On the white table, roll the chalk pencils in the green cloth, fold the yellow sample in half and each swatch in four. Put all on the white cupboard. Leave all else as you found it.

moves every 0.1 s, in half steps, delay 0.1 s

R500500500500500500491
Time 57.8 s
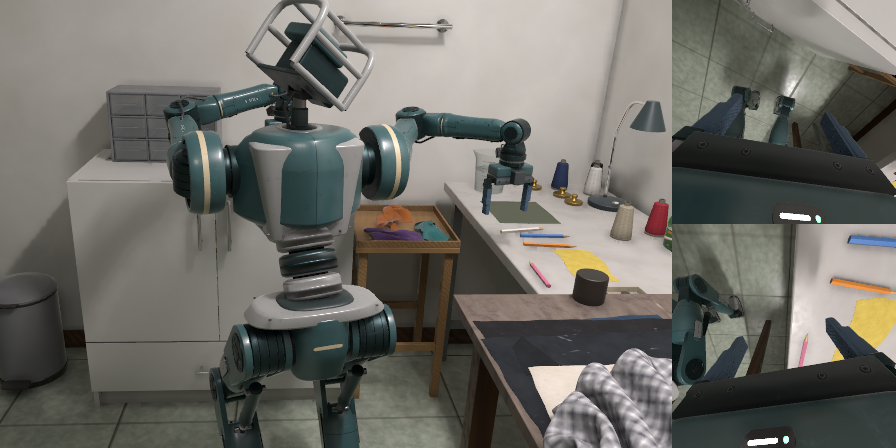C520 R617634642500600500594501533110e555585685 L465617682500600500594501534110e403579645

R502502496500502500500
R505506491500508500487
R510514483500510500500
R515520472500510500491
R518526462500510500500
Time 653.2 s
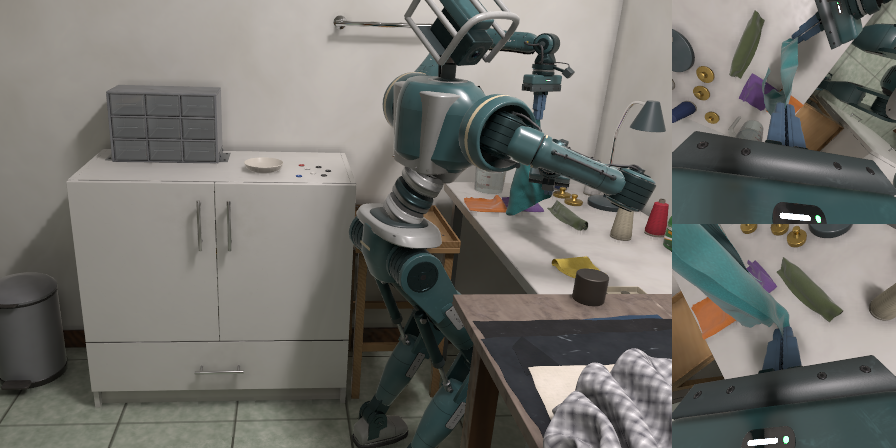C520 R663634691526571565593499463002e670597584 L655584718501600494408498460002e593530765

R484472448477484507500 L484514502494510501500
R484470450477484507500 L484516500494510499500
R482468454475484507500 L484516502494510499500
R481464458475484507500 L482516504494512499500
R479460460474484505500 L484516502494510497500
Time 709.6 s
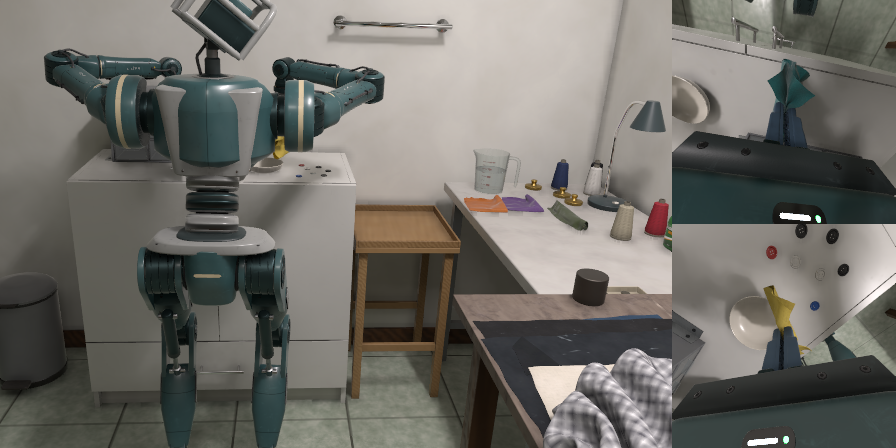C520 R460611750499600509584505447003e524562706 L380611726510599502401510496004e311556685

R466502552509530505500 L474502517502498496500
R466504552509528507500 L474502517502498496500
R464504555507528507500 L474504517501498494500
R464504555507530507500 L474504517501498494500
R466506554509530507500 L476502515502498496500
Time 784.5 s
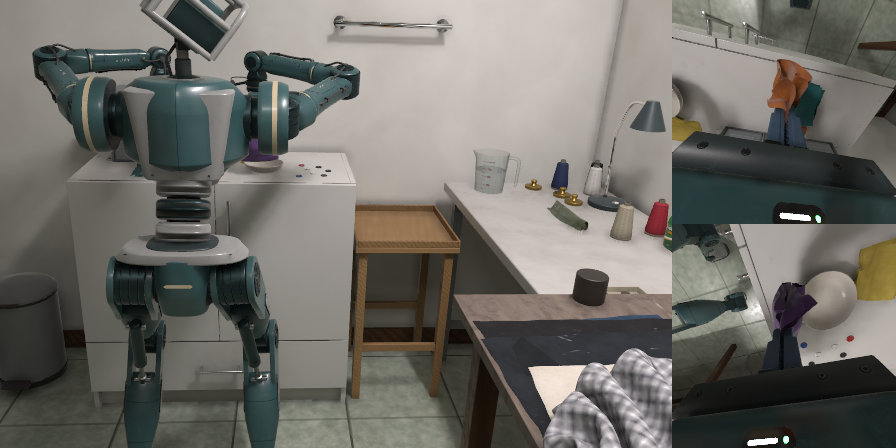C520 R439605730500600500495500600003e505559696 L365604724499600500400499494003e304552681

B505536500
B505534500
B504533500
B504532500
B504530500
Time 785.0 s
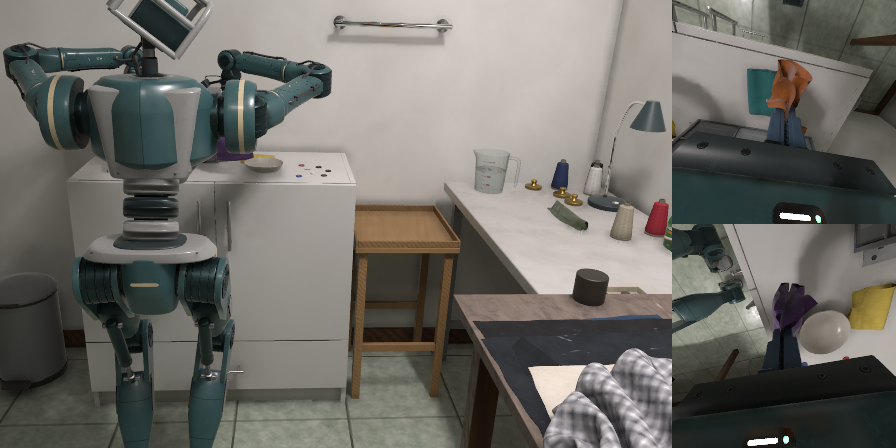C520 R419606732500600500495500600003e485559697 L345604725499600500400499494003e285552683

B504528500
B504526500
B504523500
B503521500
B502518500
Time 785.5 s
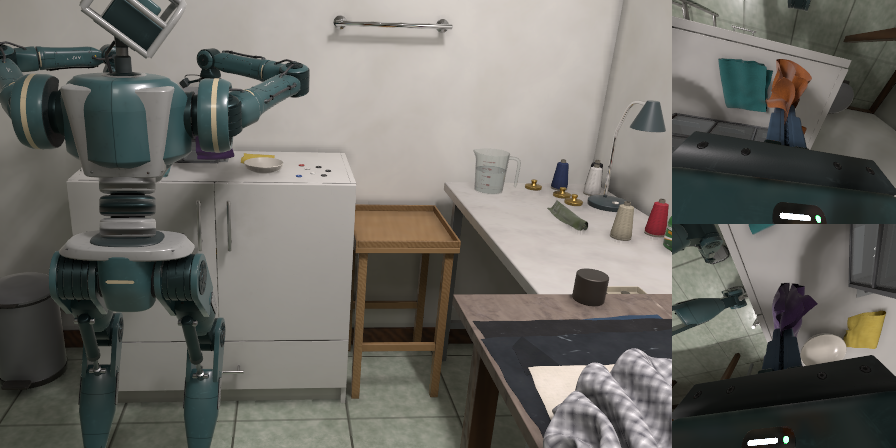C520 R404605733500600500495500600003e470559698 L330604726499600500400499494003e269552684

B502516500
B502513500
B502511500
R500500500 B501508500
B500505500
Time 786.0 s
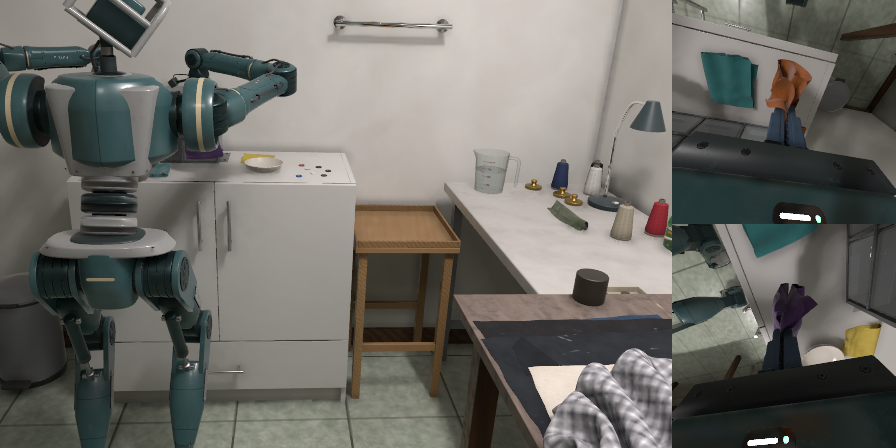C520 R395605733500600500495500600003e461559699 L321604727499600500400499494003e261552684

hold
hold
hold
hold
hold
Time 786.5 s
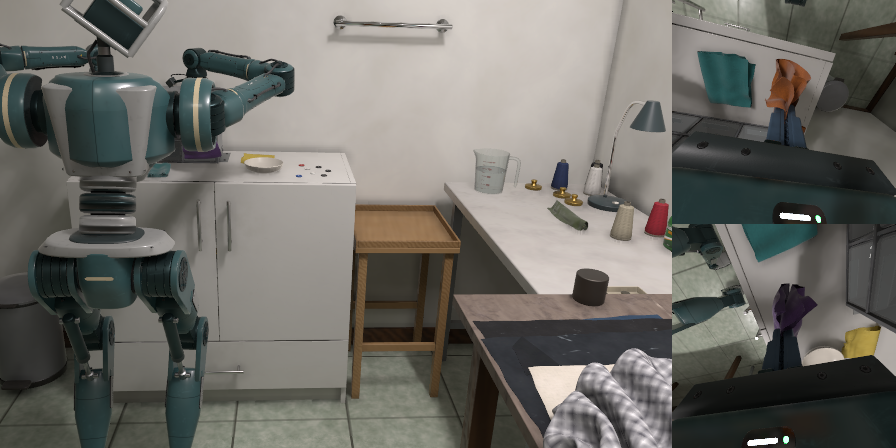C520 R394605733500600500495500600003e460559699 L320604727499600500400499494003e260552684

hold
hold
R500500502
R501502508506498499500 L502502504501500494500
R500504518510498501500 L507504505503498490500
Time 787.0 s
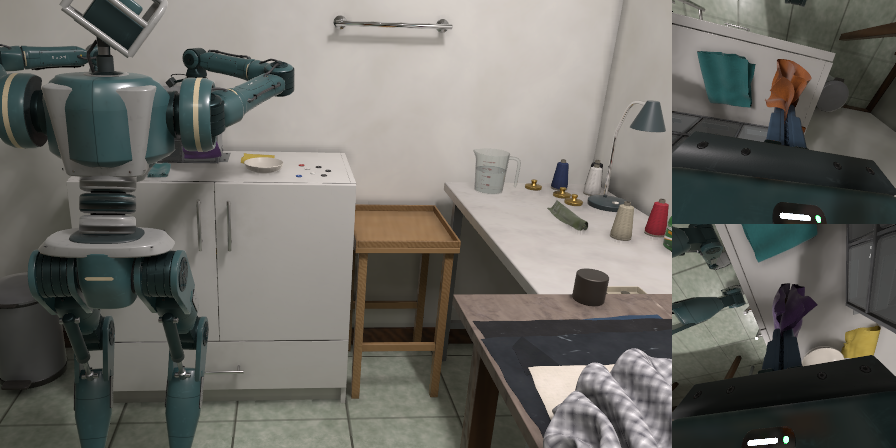C520 R394605733500600500495500600003e460559699 L320604727499600500400499494003e260552684

R501506528512498501500 L511506509503498488500
R503508538514498500500 L514508512505498487500
R503510546514498500500 L516512514505498487500
R504512548512498501500 L516514516503498488500
R501516546512498501500 L514514516503498488500
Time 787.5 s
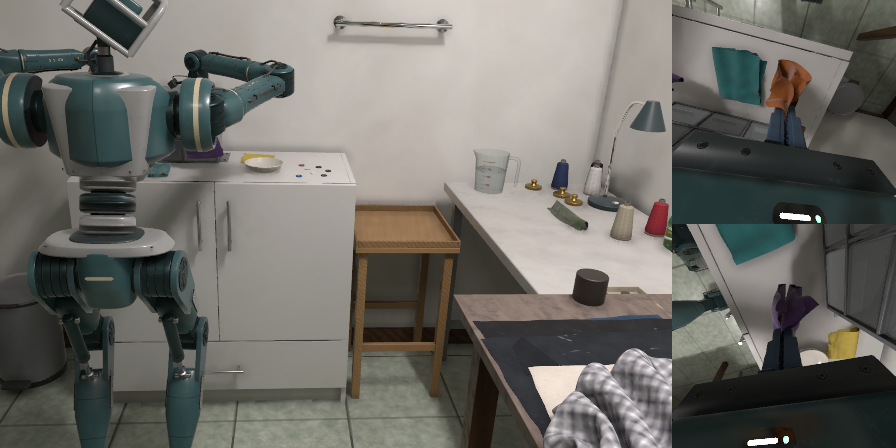C520 R395607742500599512494488599003e460560699 L323606730510599503401510493003e258555684

R501518542514498500500 L514516514505498487500
R502518532514498502500 L511518511504498485500
R502518520512498503500 L509520505504500485500
R501524506512498501500 L500524502503500488500
R499530494512500501500e515508492 L492530501501500490500
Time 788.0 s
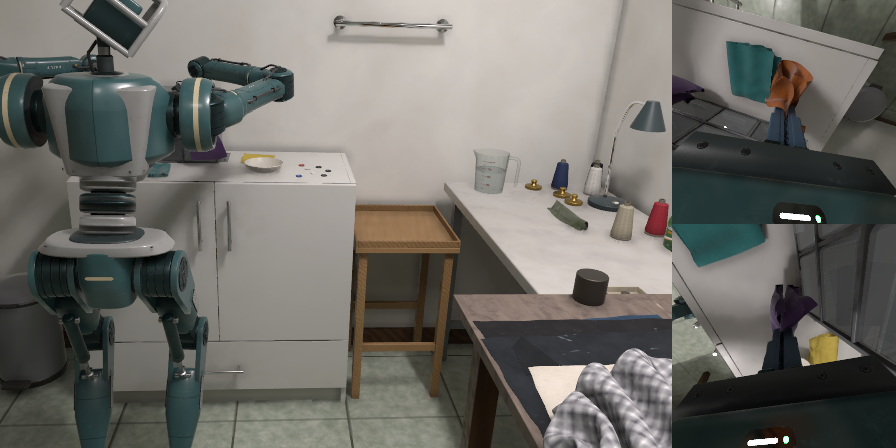C520 R395612752498597523492477597003e460563700 L327610733522597506403523492003e256560683

R500534486512500501500e517504490 L484534500501500488500
R502534482512500501500e517508490 L480534498501500488500
R501530478510500501500e519514490 L477530497501500490500
R503528475506500501500 L477528497501500494500
R503524475506500501500 L476526499499500494500
